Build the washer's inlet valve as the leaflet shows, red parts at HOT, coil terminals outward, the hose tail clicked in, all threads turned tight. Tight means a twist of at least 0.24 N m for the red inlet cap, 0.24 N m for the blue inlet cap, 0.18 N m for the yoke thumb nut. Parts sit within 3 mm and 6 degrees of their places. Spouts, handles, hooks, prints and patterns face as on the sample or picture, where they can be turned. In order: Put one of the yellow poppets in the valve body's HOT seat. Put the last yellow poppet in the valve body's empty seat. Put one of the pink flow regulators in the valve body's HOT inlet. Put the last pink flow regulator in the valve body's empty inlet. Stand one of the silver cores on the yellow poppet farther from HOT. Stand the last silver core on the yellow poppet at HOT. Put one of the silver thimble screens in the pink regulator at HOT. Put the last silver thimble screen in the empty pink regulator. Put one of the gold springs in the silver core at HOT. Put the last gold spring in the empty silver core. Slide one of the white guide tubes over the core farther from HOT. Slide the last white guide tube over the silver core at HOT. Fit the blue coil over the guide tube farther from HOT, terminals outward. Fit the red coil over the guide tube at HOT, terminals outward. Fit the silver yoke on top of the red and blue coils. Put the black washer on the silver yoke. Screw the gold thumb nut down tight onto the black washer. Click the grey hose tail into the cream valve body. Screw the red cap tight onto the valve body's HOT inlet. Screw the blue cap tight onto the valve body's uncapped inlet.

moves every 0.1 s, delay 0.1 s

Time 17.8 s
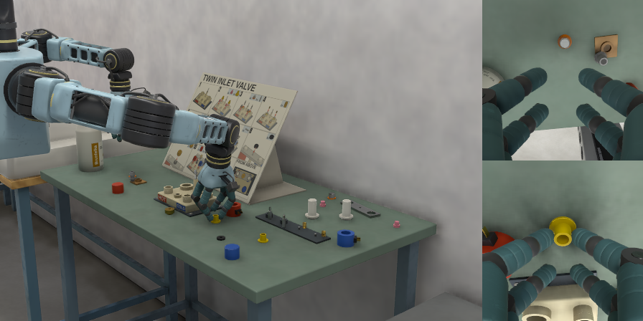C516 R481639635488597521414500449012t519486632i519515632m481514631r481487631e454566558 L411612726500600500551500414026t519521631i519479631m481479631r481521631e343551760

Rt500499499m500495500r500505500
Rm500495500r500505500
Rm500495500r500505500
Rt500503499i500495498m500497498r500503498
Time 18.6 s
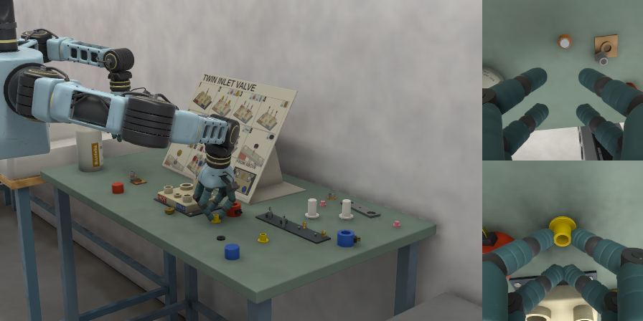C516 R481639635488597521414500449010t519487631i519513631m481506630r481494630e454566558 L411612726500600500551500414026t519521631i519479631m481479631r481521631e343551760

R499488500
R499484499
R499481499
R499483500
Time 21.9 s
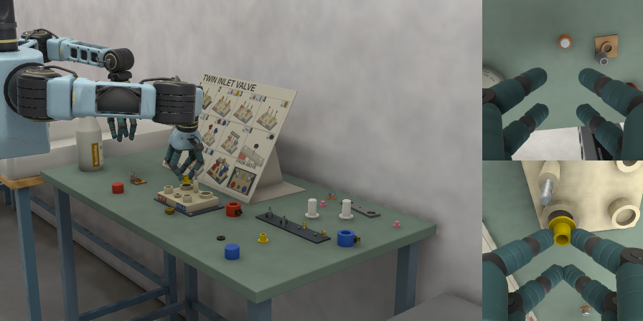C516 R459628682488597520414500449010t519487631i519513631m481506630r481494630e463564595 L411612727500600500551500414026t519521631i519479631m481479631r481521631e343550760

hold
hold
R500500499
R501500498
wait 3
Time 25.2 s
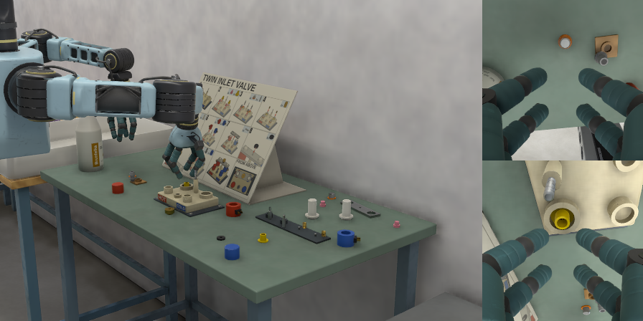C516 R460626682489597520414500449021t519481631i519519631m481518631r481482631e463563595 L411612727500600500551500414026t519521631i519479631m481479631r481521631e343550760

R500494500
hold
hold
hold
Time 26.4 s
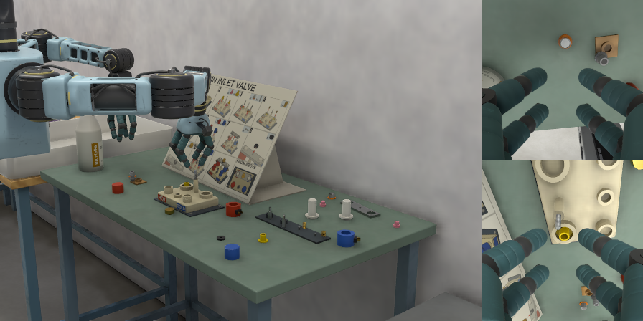C516 R468616670491598517414501449025t519479631i519521631m481520631r481479631e463559586 L411612727500600500551500414026t519521631i519479631m481479631r481521631e343550760

R540498436495500498500
R540499436495500498500e489496458
R540499436495500497500
R541499436496500497500
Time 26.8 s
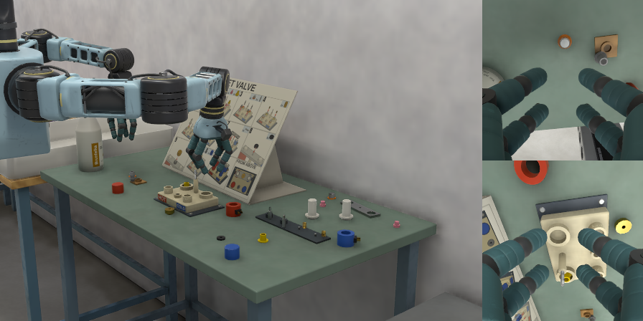C516 R480615650493599513414500449025t519479631i519521631m481520631r481479631e460558572 L411612726500600500551500414026t519521631i519479631m481479631r481521631e343551760

R540500436495500497500
R541500435495500498500
R540500436495500498500
R540500436495500498500
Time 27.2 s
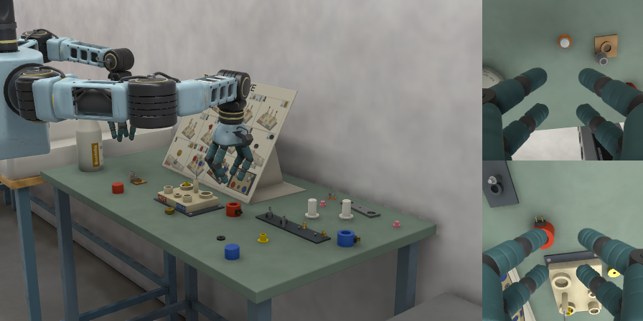C516 R493615629495600508414500449025t519479631i519521631m481520631r481479631e456558561 L411612726500600500551500414026t519521631i519479631m481479631r481521631e343551760

R540502436495500497500
R539507437496500497500
R537517441496500497500
R533529447496500498500e498504495
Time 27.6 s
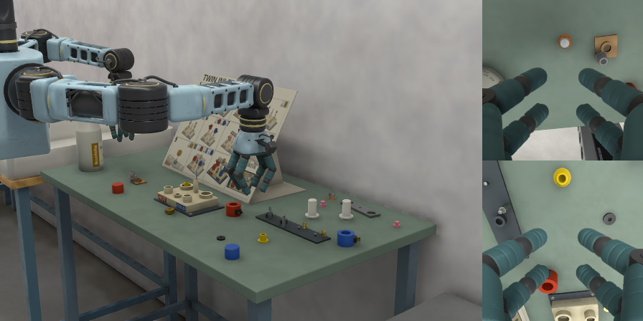C516 R506616609498600504414500449025t519479631i519521631m481520631r481479631e453558554 L411612726500600500551500414026t519521631i519479631m481479631r481521631e343551760

R525539460496500498500
R517543473
R508538485498500498500
R503529493
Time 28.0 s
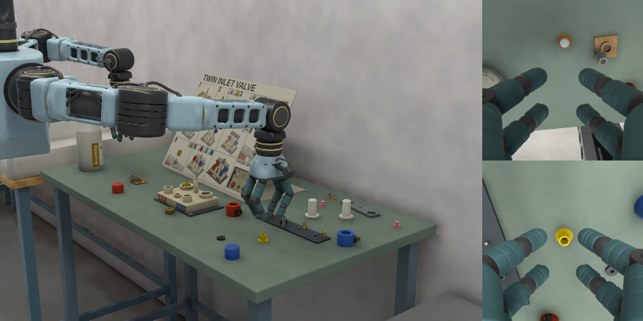C516 R514628597498600501414499449025t519479631i519521631m481520631r481479631e452560553 L411612726500600500551500414026t519521631i519479631m481479631r481521631e343551760

hold
R499507500
hold
hold
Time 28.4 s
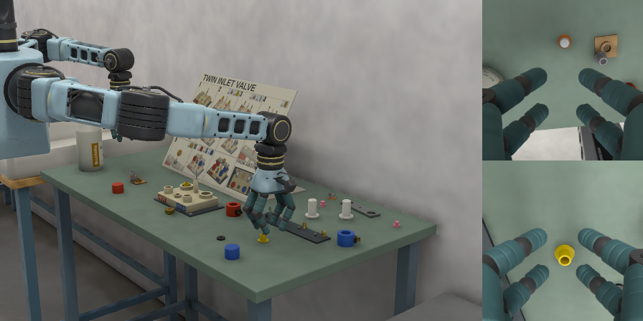C516 R515633596500600500414500449025t519479631i519521631m481520631r481479631e452562554 L411612726500600500551500414026t519521631i519479631m481479631r481521631e343550760

R499500500
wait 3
R499499501
hold
R498499501
hold
hold
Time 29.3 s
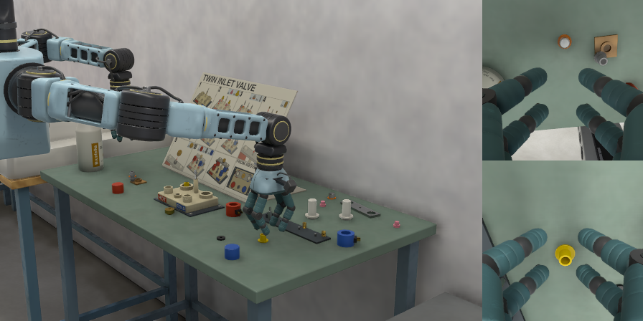C516 R515634596500600500414500449025t519479631i519521631m481520631r481479631e452562554 L411612726500600500551500414026t519521631i519479631m481479631r481521631e343550760

hold
R498502500
R497505501
R496512501
R497516501
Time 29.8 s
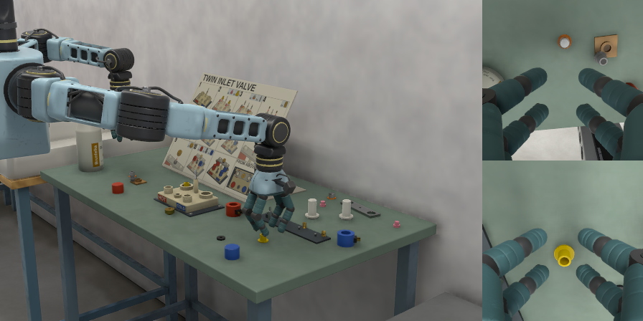C516 R514635596500600500414500449025t519479631i519521631m481520631r481479631e452562554 L411612726500600500551500414026t519521631i519479631m481479631r481521631e343550760

R498516500
R498513500
R498508500
hold
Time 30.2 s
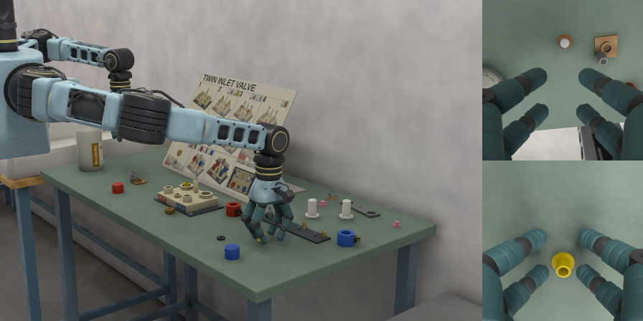C516 R514640596500600500414500449025t519479631i519521631m481520631r481479631e453564555 L411612726500600500551500414026t519521631i519479631m481479631r481521631e343550760

hold
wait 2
Rt500505500i500495500m500496500r500504500
hold
Rt500505500
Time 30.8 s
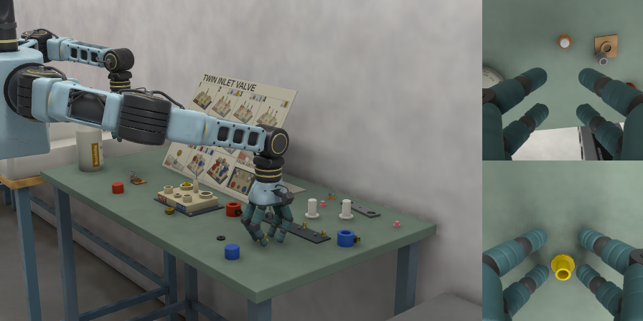C516 R514640596500600500414500449024t519480631i519520631m481520631r481480631e453564555 L411612726500600500551500414026t519521631i519479631m481479631r481521631e343550760

Rt500505500i500495500m500496500r500504500
Rt500505500i500495500m500496500r500504500
Rt500505500i500495500
Rt500505500i500495500m500496500r500504500
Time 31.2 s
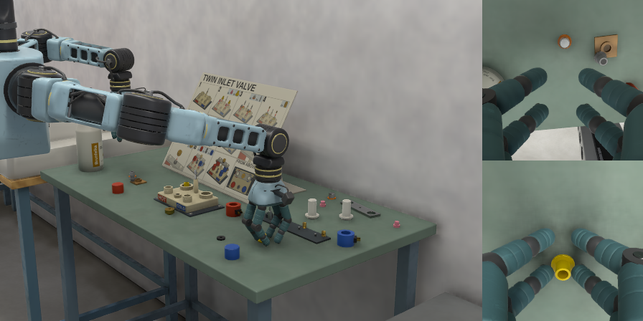C516 R514640596500600500414500449011t519487631i519514631m481515631r481484631e453564555 L411612726500600500551500414026t519521631i519479631m481479631r481521631e343550760

Rt500505500i500495500m500501500r500499500
Rt500505500i500495500r500499500
Rt500505500i500495500m500501500
Rt500502500i500497500r500501500
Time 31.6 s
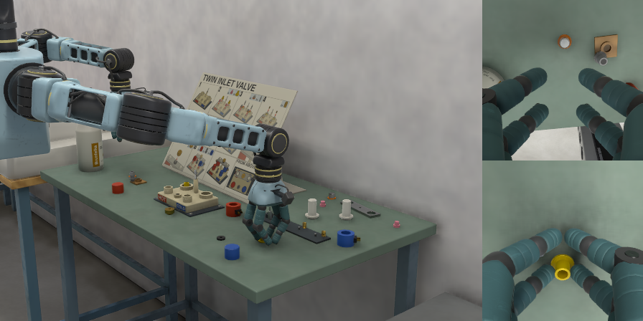C516 R514640596500600500414500449000t519493631i519509631m481515631r481485631e453564555 L411612726500600500551500414026t519521631i519479631m481479631r481521631e343550760

Rt500504498i500495497m500494498r500506498
R499498500i500494497m500493498r500507498
R499496500
R499492500i500495498
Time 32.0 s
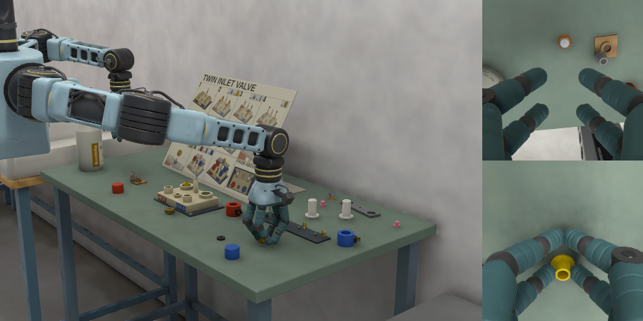C516 R514640596500600500414500449000t519495631i519507631m481514630r481486631e453564555 L411612726500600500551500414026t519521631i519479631m481479631r481521631e343550760

R499488500m500495499
R499484500
R499481500
R499482500
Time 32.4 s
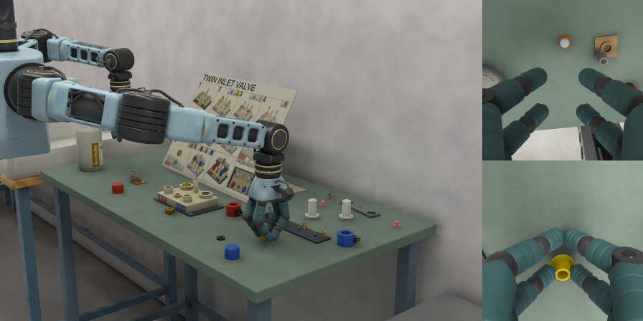C516 R514638596500600500414500449000t519495631i519507631m481513631r481487631e452563554 L411612726500600500551500414026t519521631i519479631m481479631r481521631e343550760

R499486500i500496498
R499491500
Rt500502499
R499497500
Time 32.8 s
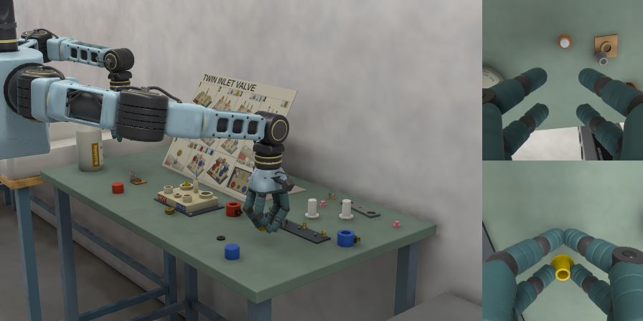C516 R514633596500600500414500449000t519495631i519507631m481513631r481487631e452562553 L411612726500600500551500414026t519521631i519479631m481479631r481521631e343550760

hold
hold
hold
R498495501
R496491504
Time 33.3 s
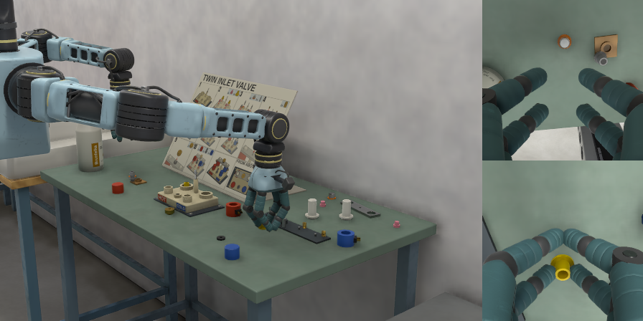C516 R514632596500600500414500449000t519494631i519507631m481513631r481487631e452562553 L411612726500600500551500414026t519521631i519479631m481479631r481521631e343550760

R491488514
R484487525
R476489539499500500500
R470491548
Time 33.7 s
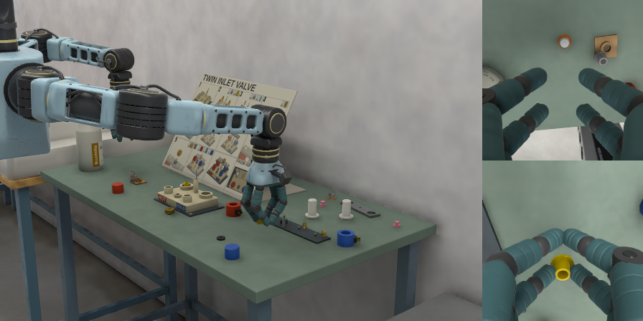C516 R512630600500600500414500449000t519494631i519507631m481513631r481487631e452561553 L411612726500600500551500414026t519521631i519479631m481479631r481521631e343550760

R466494554e511497518
R465496557e512496521
R464498557t500502499
R464499557
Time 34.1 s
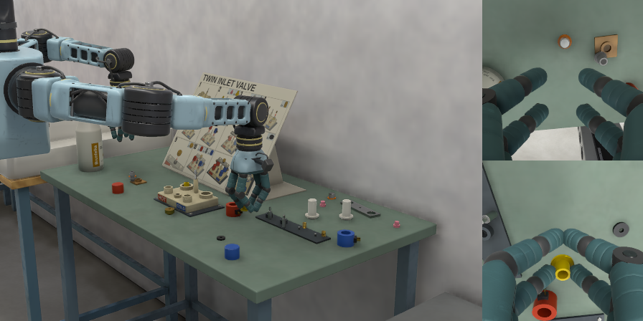C516 R502627616500600499414500449000t519494631i519507631m481513631r481487631e455560557 L411612726500600500551500414026t519521631i519479631m481479631r481521631e343550760

R464499557500500501500i500497499
R464500557
R464500557
R465501556500500500500i500497498
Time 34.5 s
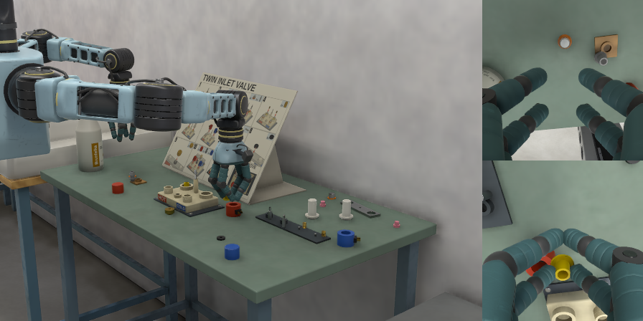C516 R491627634500600499414499449000t519494631i519507631m481513631r481487631e459560567 L411612726500600500551500414026t519521631i519479631m481479631r481521631e343551760

R468502551
R472503544500500500500
R479505532
R486506521
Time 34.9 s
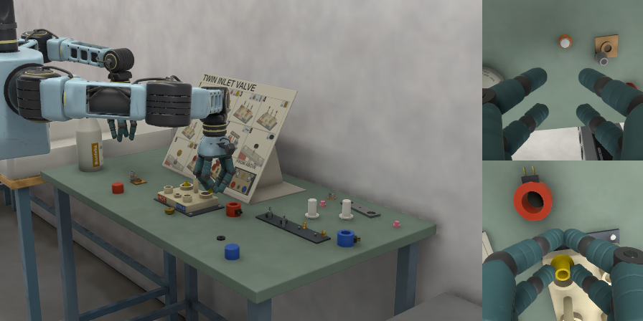C516 R483628649500600498414499449000t519494631i519508630m481513631r481487631e462561579 L411612727500600500551500414026t519521631i519479631m481479631r481521631e343551760

R492505511
hold
hold
R499500499500500500500
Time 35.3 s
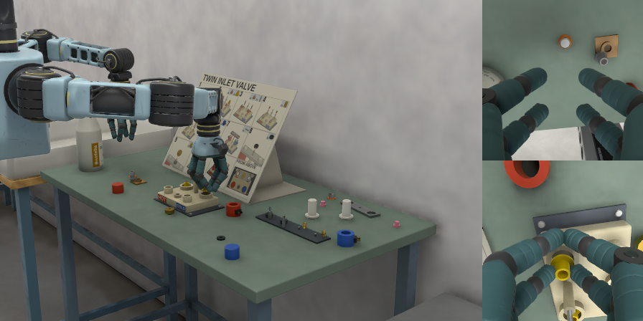C516 R478630657499600498414499450000t519495631i519508630m481513631r481487631e463562584 L411612727500600500550500414026t519521631i519479631m481479631r481521631e343551760

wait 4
R500499499
hold
hold
R500500498
R500501498
R499502498
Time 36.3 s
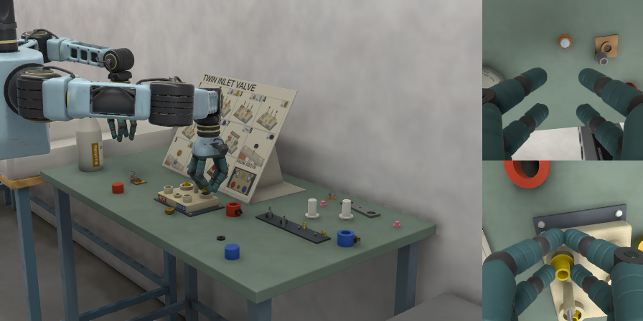C516 R478630657499600498414498450000t519495631i519508630m481513631r481487631e463562584 L411612727500600500551500414026t519521631i519479631m481479631r481521631e343551760

R499502499
R499502499
R500502499i500496499
R500503499
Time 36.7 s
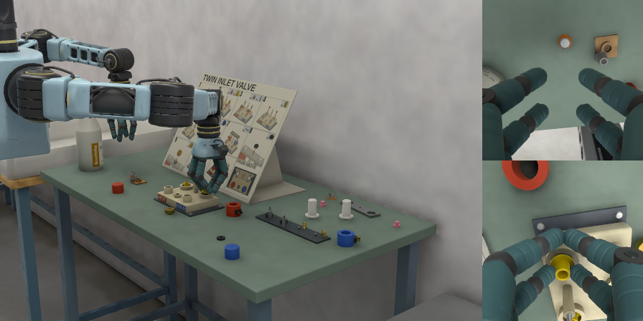C516 R478630656499600498414498450000t519495631i519508630m481513631r481487631e463563583 L411612727500600500551500414026t519521631i519479631m481479631r481521631e343551760

R499504499
hold
R499502500
hold
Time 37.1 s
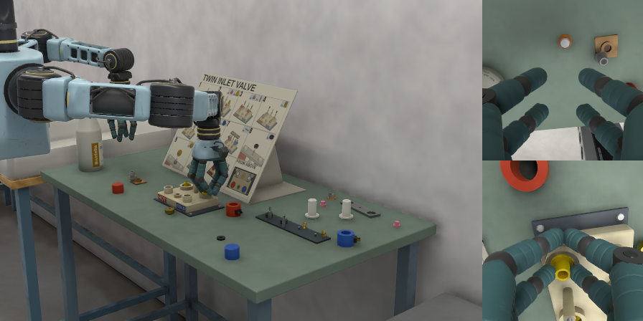C516 R478632656499600498414498450000t519494631i519508631m481513631r481487631e463563584 L411612727500600500551500414026t519521631i519479631m481479631r481521631e343551760

hold
hold
hold
hold
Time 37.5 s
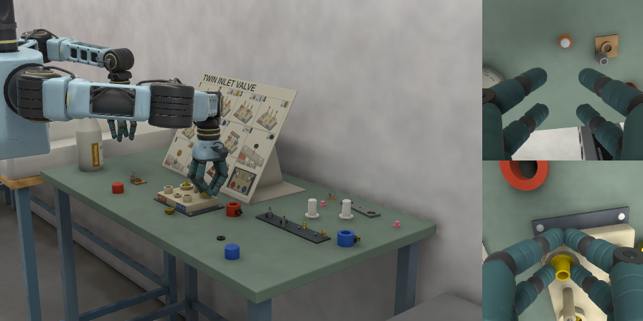C516 R478632656499600498414498449000t519494631i519508631m481513631r481487631e463563584 L411612727500600500551500414026t519521631i519479631m481479631r481521631e343551760

R499501499t500498500i500501500m500498499r500502500
Rt500490500i500508500m500502499r500498500
Rt500486500i500512500m500505500r500495500
R500497499i500511500m500505500r500495500e500497501
R500492499r500496500e500495500
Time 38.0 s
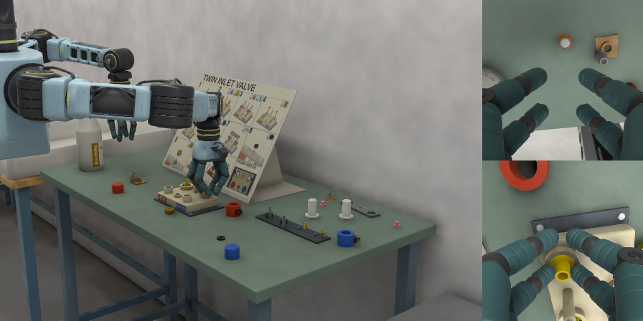C516 R478632656499600498414498449005t519489631i519511631m481514631r481486631e463563584 L411612727500600500551500414026t519521631i519479631m481479631r481521631e343551760

R499485499e500492499
R499480499e501491501 L499500500
R499480500
R499484500t500501500i500499500
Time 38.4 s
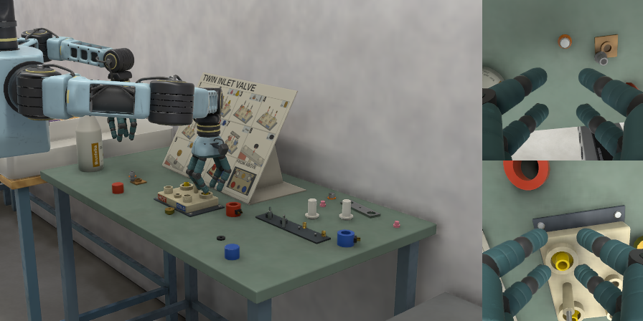C516 R478629656499600498414499450023t519480631i519520631m481519631r481481631e463561583 L411612726500600500550500414026t519521631i519479631m481479631r481521631e343550760

R499489500
hold
hold
hold
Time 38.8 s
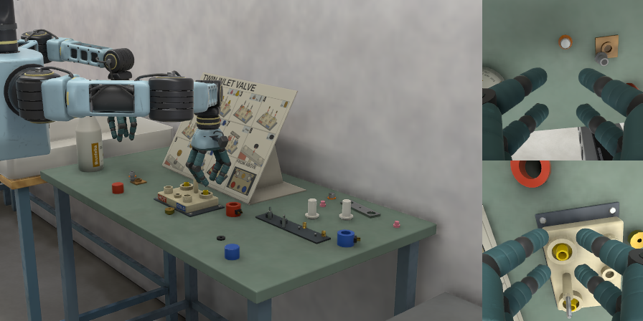C516 R478625656499600498414499450022t519481631i519519631m481519631r481481631e463560583 L411612727500600500551500414026t519521631i519479631m481479631r481521631e343551760

hold
hold
B504495500
B511486500
B519476500
